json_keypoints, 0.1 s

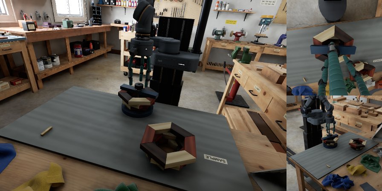R 408 -62 170, 0 0 -100, -64 77 0, 70. Base. Camera 1058 161 459, -85 -26 -47, -33 94 8
{"arm": {"points": [408.4, -62.2, 290.2, 437.1, -96.7, 170.1, 379.4, -27.3, 170.3]}, "base": [0.0, 0.0, 0.000]}

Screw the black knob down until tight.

{"arm": {"points": [408.4, -62.2, 335.2, 436.9, -97.0, 215.1, 379.6, -27.0, 215.3]}}
